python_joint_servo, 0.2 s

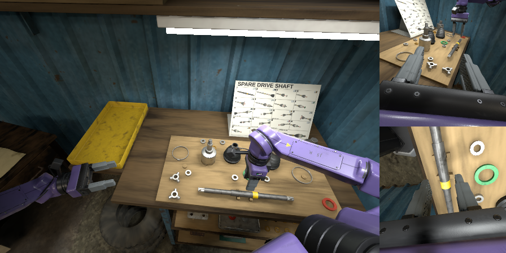R joints 129 103 37 132 47 107 -62, 315 -359 115, -13 7 -99, 87 -48 -14, 41. L joints 93 40 45 79 54 -86 72, 504 96 190, -16 -99 0, -99 16 0, 62. Torso joints 835. Base. Head -23 45. Camera 125 -32 714, 65 -28 -71, -40 -92 0
right.servo_j([2.255, 1.794, 0.639, 2.297, 0.823, 1.870, -1.084])
right.gripper.move(0.041)
left.servo_j([1.629, 0.705, 0.794, 1.383, 0.942, -1.497, 1.250])
left.gripper.move(0.062)
torso.move(0.835)
base.move(0.000, 0.000, 0.000)
head.move(-0.409, 0.785)

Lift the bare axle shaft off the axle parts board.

right.servo_j([2.251, 1.787, 0.599, 2.289, 0.823, 1.819, -1.059])
left.servo_j([1.629, 0.704, 0.794, 1.382, 0.942, -1.498, 1.251])
head.move(-0.407, 0.785)
